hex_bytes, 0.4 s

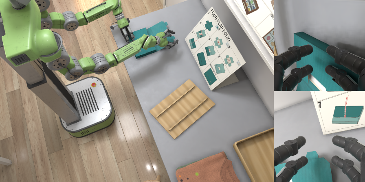R 143 1452 1012, 72 53 45, 33 31 -89, 40, tips 19 -28 147, 18 28 147, -18 28 146, -18 -28 147. L -148 1485 1039, 35 69 -64, -30 72 62, 20, tips 18 18 146, 18 -18 147, -18 -18 146, -18 18 147. Base. Camera 1538, -6 91 40, 100 7 0

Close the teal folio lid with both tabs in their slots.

6968328729CD799A64AE5800800800800800800800800800800800800800800800800800800D73800800800800800800800800800800800800800800800
